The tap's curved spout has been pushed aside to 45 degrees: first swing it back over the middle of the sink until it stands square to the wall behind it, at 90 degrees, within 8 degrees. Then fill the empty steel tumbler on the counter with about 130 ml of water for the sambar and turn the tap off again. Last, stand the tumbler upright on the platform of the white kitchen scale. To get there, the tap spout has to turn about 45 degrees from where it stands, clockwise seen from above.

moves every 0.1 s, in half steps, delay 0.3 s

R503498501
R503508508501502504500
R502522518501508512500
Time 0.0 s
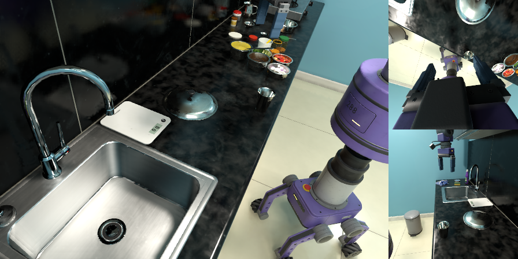C542 R564577457499600500478500597094e619493463

R502540532501514519500
R503554544499518527500
R504560548500518532500
R503562551500520532500
R503564551500520532500
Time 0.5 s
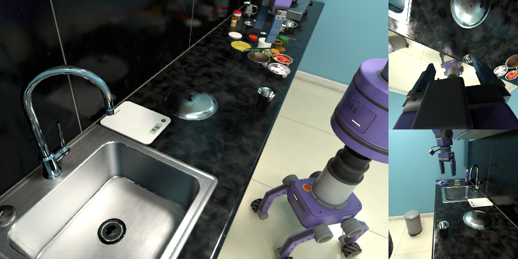C542 R564586463486599501487497599094e624495469

R503564551500520532500
R506562552500520532500
R504562553501522533500
R503562554501522533500
R504562553500520532500
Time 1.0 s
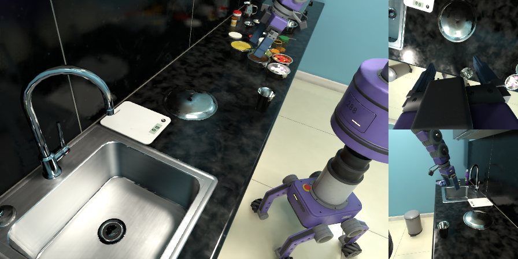C542 R564604477460591506506496600094e628501473

R507552546499518527500
R506538537501514523500
R503520522501508516500
R501506509
hold
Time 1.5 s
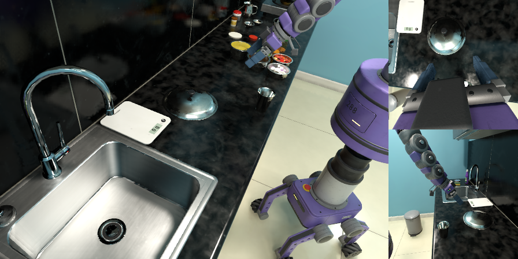C542 R565620489440578515524500597094e622515466

hold
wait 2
R503496501
R504494499
hold
hold
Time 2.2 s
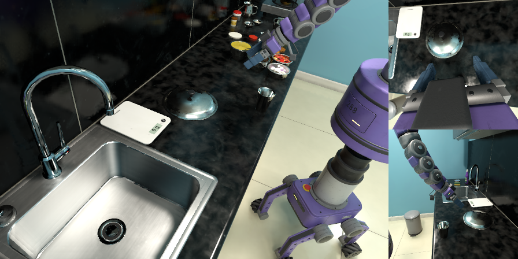C542 R564621490437576516525500597094e621518465

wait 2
B504503500
B510508500
B517514500
B523520500
B529525500
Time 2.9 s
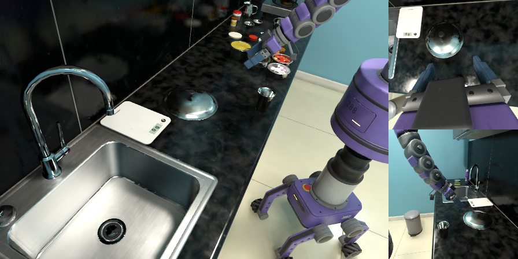C542 R564620490437576515525501597094e620517463

B534529500
B540532501
B544536501
B548539500
B551541500
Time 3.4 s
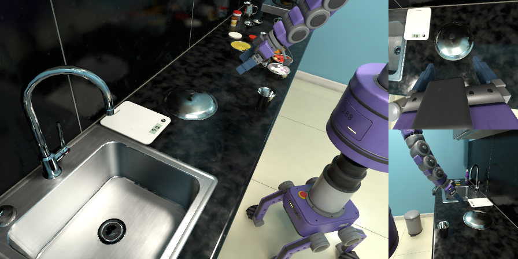C542 R552620474437576516525500597094e607517444

B553543501
B554545501
B555545500
B555545500
B554544501
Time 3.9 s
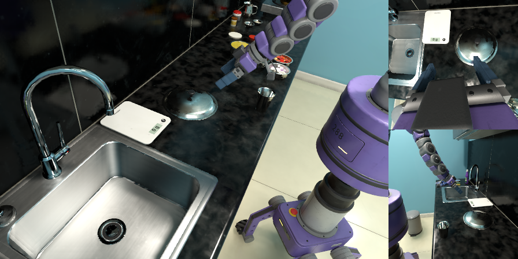C542 R531620446437576515524500597094e586517417

B552543501
B548540500
B545537500
B542534501
B537530501
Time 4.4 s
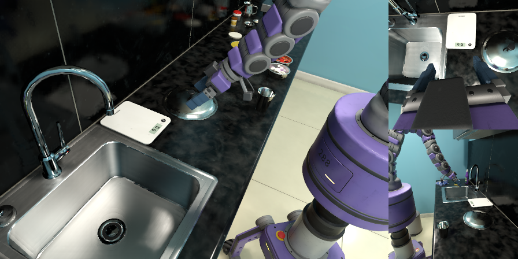C542 R508620416437576515524500597094e563517388

B531525500
B525521500
B519516500
B512510500
B506505500
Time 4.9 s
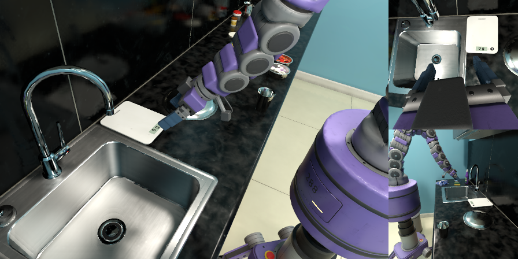C542 R492620395437576516524500597094e548517369

hold
hold
hold
hold
hold
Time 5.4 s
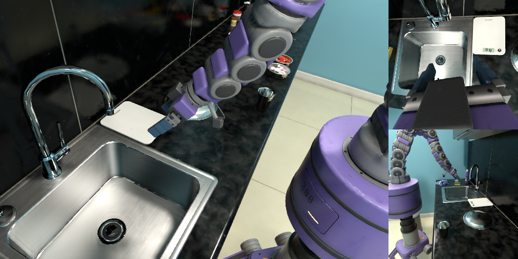C542 R488620390437576515524500597094e545517366

hold
R477496506501500504460
R448494513502500511460
R421494519505500514460
R402492523505500518460
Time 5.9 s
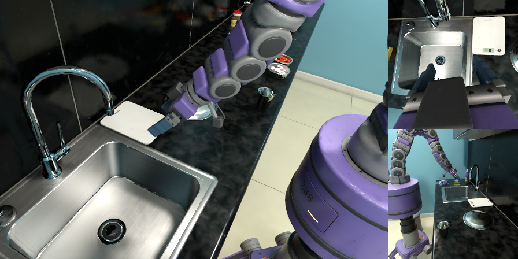C542 R488620391437576515524500597094e545518365

R400492524505500518500
R406494522505500518500
R421498519504500517500
R432500517503500512500
R442502515502500511500
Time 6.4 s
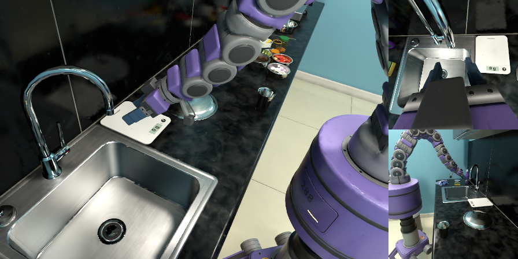C542 R464620396428567518524500597050e533527368

R453500510501500509500
R477500506502500506500
hold
hold
hold
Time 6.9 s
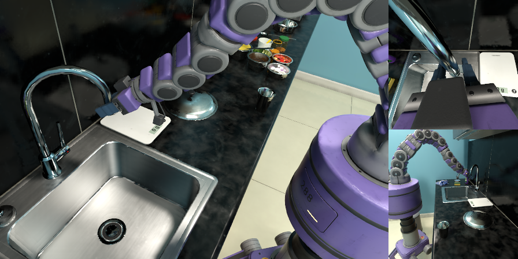C542 R448621400422560519524501597041e527535370

hold
hold
R504498478500498500500
R507498457500496500500
R509496438500494500500
R509496431500492500500
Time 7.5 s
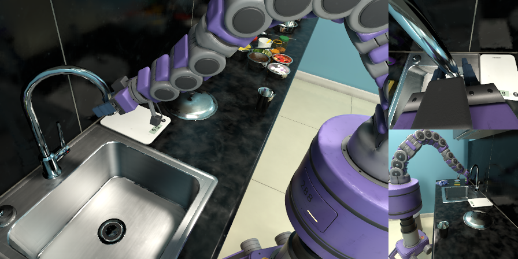C542 R448621400421559519524500597041e527535369

R505498429500490500500
R503498430500488500500
R499498431500488500500
R495496431500488500500
R489496430500488500500
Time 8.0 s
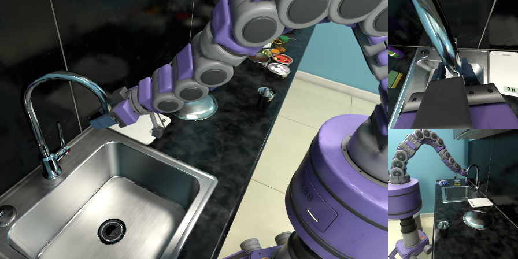C542 R449621384420559514517500599042e528534357

R487496434500488500500
R484496441500490500500
R486498454500492500500
R494498473e498508482
Re501508487
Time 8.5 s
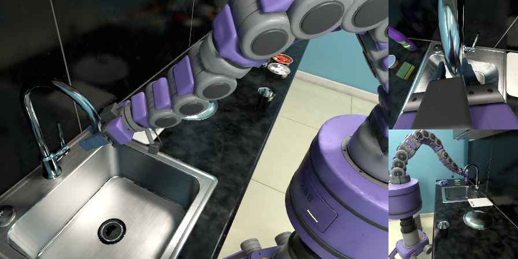C542 R446621366419559505506500600042e528534348

R502496499
hold
hold
hold
R503496501
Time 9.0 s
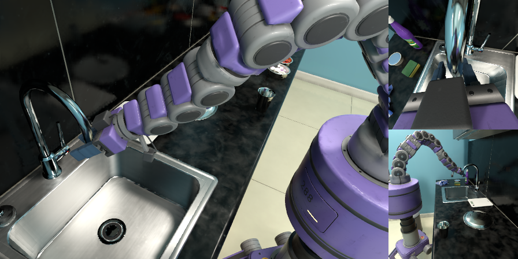C542 R445621361419559503504500600042e528535345

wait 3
R526496502501500494500
R552496506499500488540
R579496514499502481540
R596498527499504477540
R591502549497512481538
R578510573494518487500
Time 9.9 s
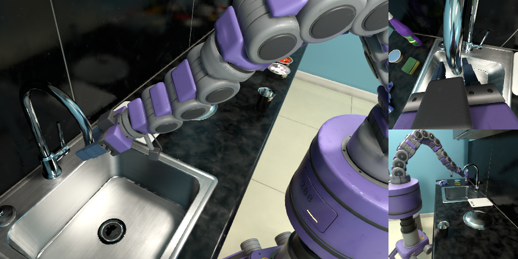C542 R452621362423563503504500600051e532530347

R564510587493522490500
R561514594494522492500
R560514592496522493500
R560512592496524493500
R560512592494524492500
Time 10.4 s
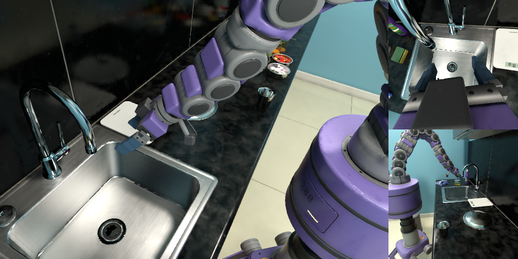C542 R473623379433574510518503598094e538523360

R560512589494524492500
R563512590496524493500
R566512583496522493500
R571512580496522493500
R575512579496524493500
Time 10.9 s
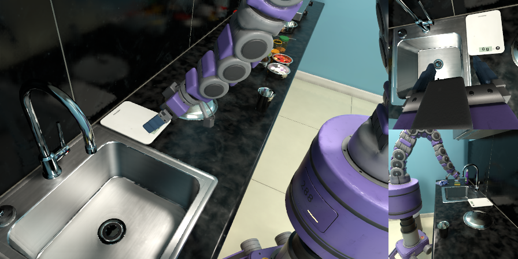C542 R488627404441578520539506592094e542522379

R576510577496524493500
R576510574496522493500
R580510572497522495500e531504554
R583510569496524493500e531504549
R585510565496522493500
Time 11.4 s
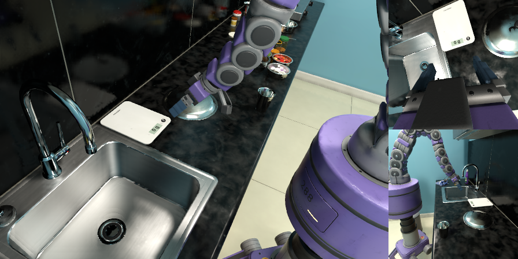C542 R508631426451583527558508581094e551522397

R587510564496522493500
R589512563496522493500
R589512560496522493500
R589510560496522493500
R591510559496522493500
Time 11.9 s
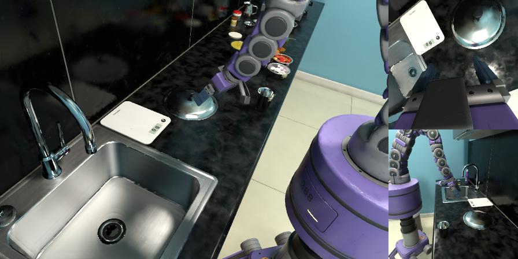C542 R530635445461587532573508568094e562523413

R590510558497522492500
R591510557497522492500
R591510557496522493500
R591510557496520493500
R591510557496520493500
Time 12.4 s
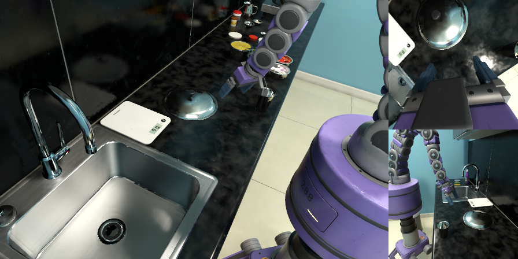C542 R554639461473590535586506551094e577524427

R594512553496522493500
R594510550496522493500
R587508550498520494500
R571506541498516494500
R550504527499510496500
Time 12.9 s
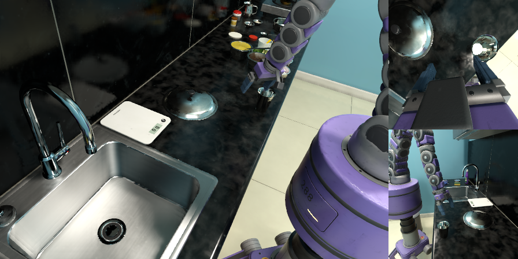C542 R579643476485593533594503533094e594527441

R525500512501506497500
hold
hold
hold
hold
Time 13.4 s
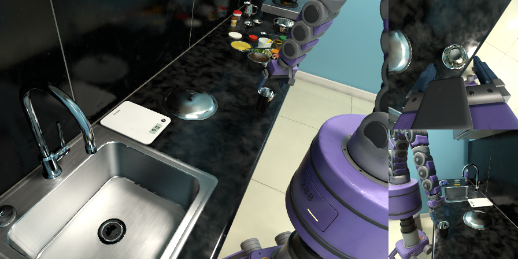C542 R593644485492594533597500523094e601528445

hold
R499498498
R498498497
hold
hold
hold
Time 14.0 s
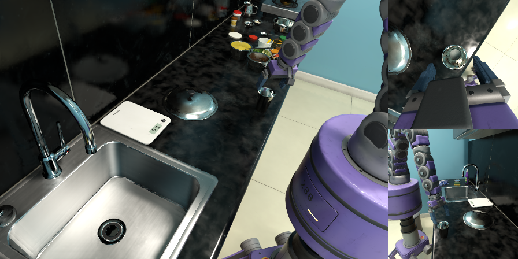C542 R593644485492594534597500523094e600528445

R499514503
R500530507
R500544514
R500550517500500500500
R500556517
R501552516
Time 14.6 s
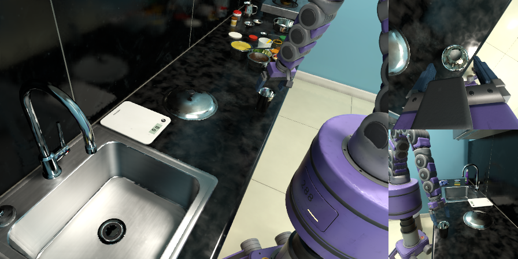C542 R592649486492594533597500523094e599534448

R501544512
R500534507
R501514504
hold
hold
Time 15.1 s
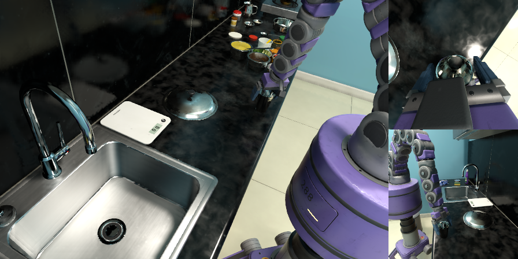C542 R592663490492594533597500523094e597547455

R500496500500500500460
R500498500500500500460
R499498498500500500460
R501496497500500500460
R502496499500500500490
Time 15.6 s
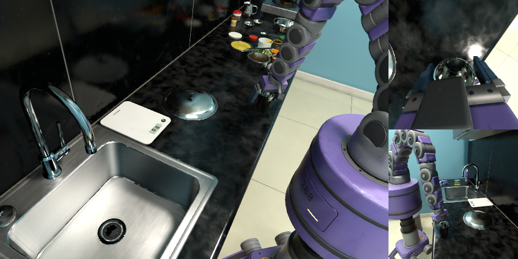C542 R592665491492594533597500523086e597547455

R502496499501500502490
R501498497501500502490
hold
hold
R500496500
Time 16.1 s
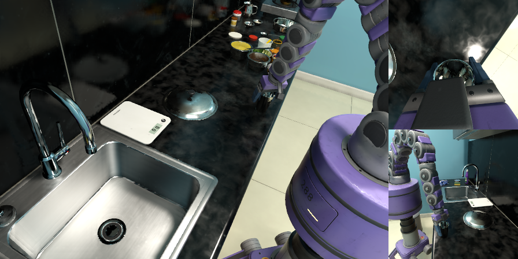C542 R592665491492594533597500523073e598547455

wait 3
R501472497
R494448492500498500500
R474440469500492500500
R452450443499484498500
R435470426499478498500
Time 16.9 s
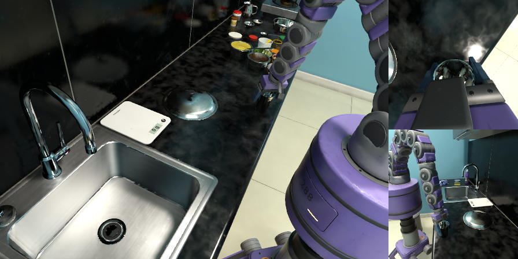C542 R592661491492594533597501523073e598542453

R427488421500476500500
R424500416498476501500
R423502412498476501500e426504448
R424500416498476501500e426502444
R423500414498476501500e430502443
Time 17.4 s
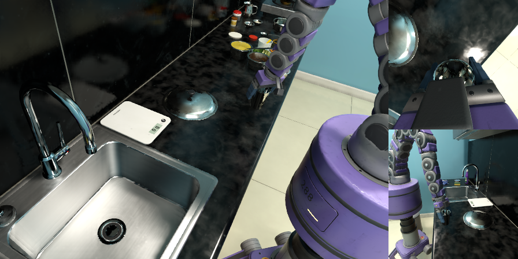C542 R576653475487594532592500539073e583535440

R425500413497474499500e435502443
R426498415498474501500e437502439
R426498415498476501500e440502437
R426498415500476500500e442502435
R425500413500474500500e444502434
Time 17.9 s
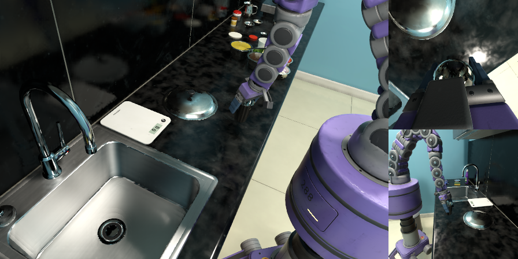C542 R556653452480594528581500558073e563535422

R427500414498474501500e449504435
R429500413498474501500
R428500416498476501500
R428500416497476499500
R427498414499474498500
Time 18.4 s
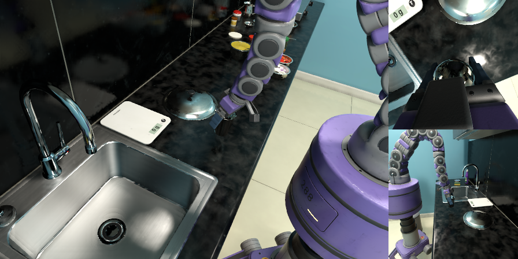C542 R535653430474594523566500575073e548535402

R428498416500476500500
R426498415499476503500
R426498415498476501500
R427496417498476501500
R428498416498474501500
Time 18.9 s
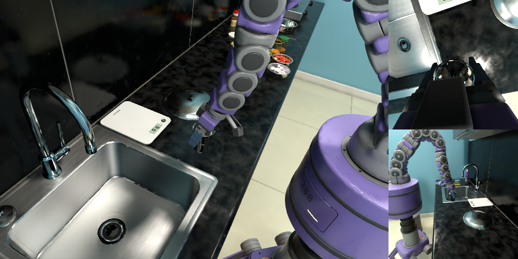C542 R515654408470594517548499588073e537536384

R428498416500474500500
R430498417500476500500
R427498417498476501500
R426502419498476501500
R424512423499478503500
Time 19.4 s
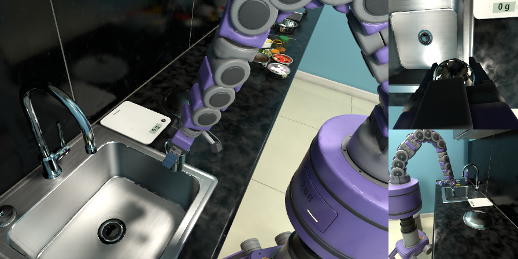C542 R494654385468594509527500596073e528537371

R422528434499482503500
R425548447500484500500
R429564466498490501500
R436578483499494503500
R441586494
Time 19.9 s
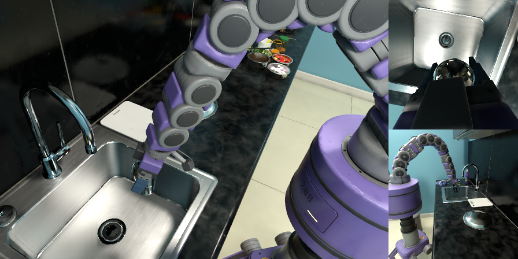C542 R473659365466594502508500600073e517546363

R445590504
R445590508e461608471
R445592508
R458584499
R470572499
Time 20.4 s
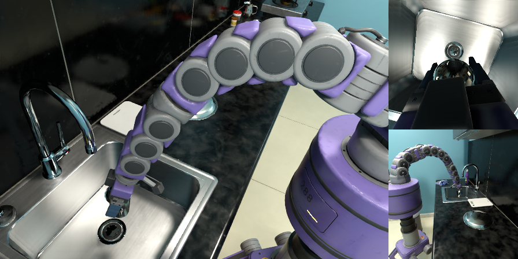C542 R456682362467594501503500600073e508574360

R480558499
R490548500
R499526498
hold
R501496502
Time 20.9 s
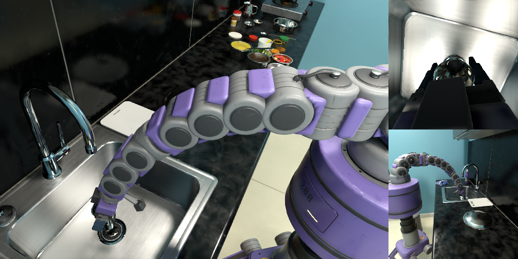C542 R446702362466594501503500600073e504596357

hold
hold
hold
R503496501
hold
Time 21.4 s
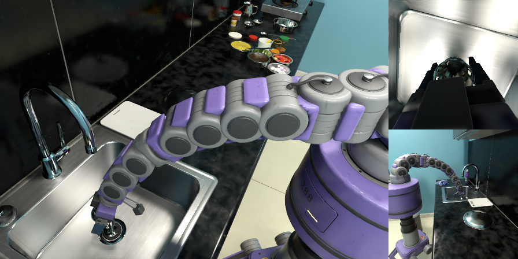C542 R446704363466594501503500600073e504598357

R503494501
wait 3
R502500499
R503504501
R503508501
R500508500
R500508500
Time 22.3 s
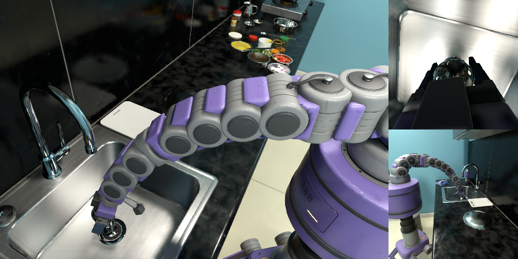C542 R446705363466594501503500600073e504598357

R503508501
R503508501
R503496501
hold
hold
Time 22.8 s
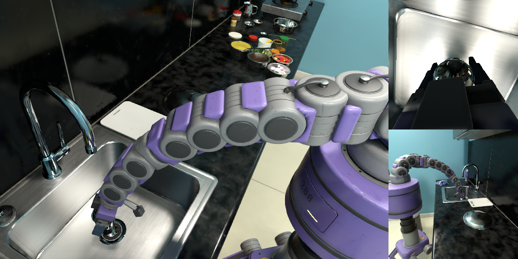C542 R446707363465594501503500600073e504601357

hold
hold
hold
R502496499500500500521
hold
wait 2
